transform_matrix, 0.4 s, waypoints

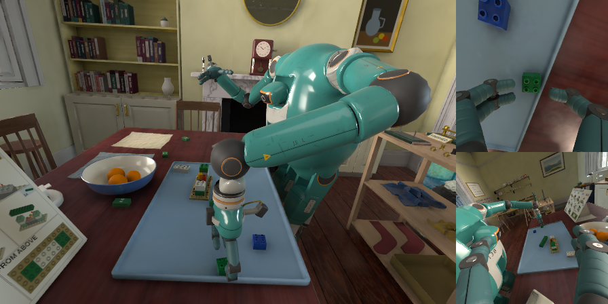R 352 -217 375, 8 99 -11, 95 -11 -28, 126, tips 0 -75 146, 12 74 147, -12 74 147. L 439 504 41, 0 0 -100, -3 100 0, 48, tips 0 33 129, 12 -32 130, -12 -32 131. Base. Camera 526 843 427, -22 -90 -37, -98 21 5
right matrix: 0.292 0.953 0.079 0.352 0.083 -0.107 0.991 -0.217 0.953 -0.283 -0.110 0.375; gripper: 0.126; thumb: 0.000 -0.075 0.146; index: 0.012 0.074 0.147; middle: -0.012 0.074 0.147
left matrix: -1.000 -0.025 0.000 0.439 -0.025 1.000 0.000 0.504 0.000 0.000 -1.000 0.041; gripper: 0.048; thumb: 0.000 0.033 0.129; index: 0.012 -0.032 0.130; middle: -0.012 -0.032 0.131
base: 0.000 0.000 0.000

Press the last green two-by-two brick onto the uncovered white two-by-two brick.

right matrix: 0.292 0.953 0.079 0.352 0.082 -0.107 0.991 -0.217 0.953 -0.283 -0.110 0.375
left matrix: -1.000 -0.024 0.000 0.438 -0.024 1.000 0.001 0.500 0.000 0.001 -1.000 0.025; gripper: 0.037; thumb: 0.000 0.026 0.129; index: 0.012 -0.025 0.130; middle: -0.012 -0.025 0.131
